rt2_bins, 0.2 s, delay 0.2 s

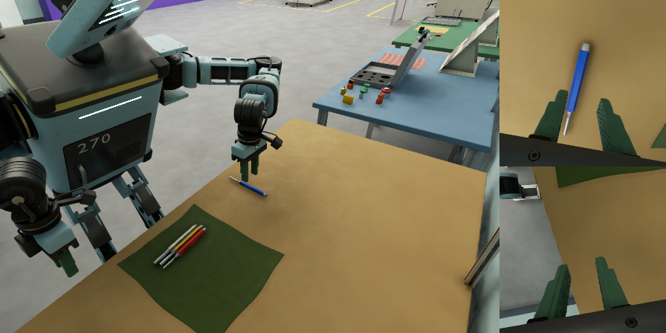R 377 -269 918, 1 0 -100, 100 10 1, 31. L 415 254 868, 0 -1 -100, 5 -100 1, 36. Base. Camera 915 -318 1438, -54 61 -58, 76 66 -1

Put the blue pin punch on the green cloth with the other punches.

0 128 128 128 128 128 128 184 127 130 120 128 128 128 172 128 128 128
